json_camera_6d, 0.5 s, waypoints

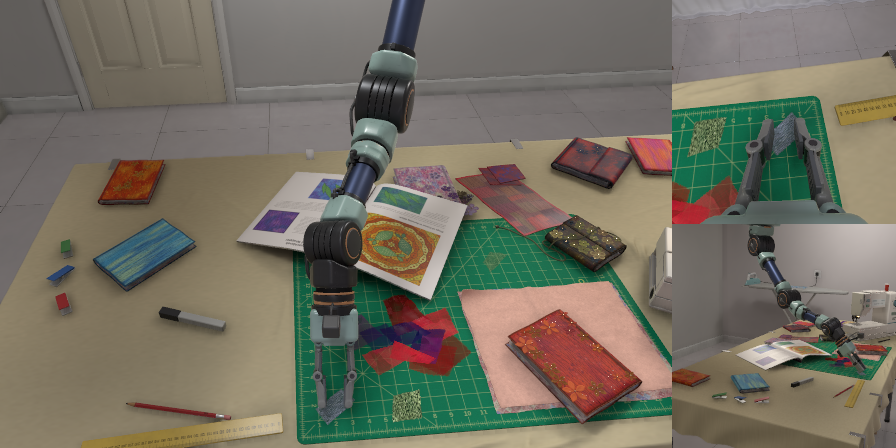R -1 262 797, 1 100 -4, -100 1 0, 26. Camera 750, -1 -76 -65
{"arm": {"position": [-0.001, 0.262, 0.797], "rotation": [0.002, -0.039, -0.999, -1.000, 0.012, -0.002], "gripper": 0.026}}

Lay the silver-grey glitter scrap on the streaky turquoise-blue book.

{"arm": {"position": [-0.002, 0.273, 0.805], "rotation": [0.002, -0.040, -0.999, -1.000, 0.012, -0.003], "gripper": 0.001}}
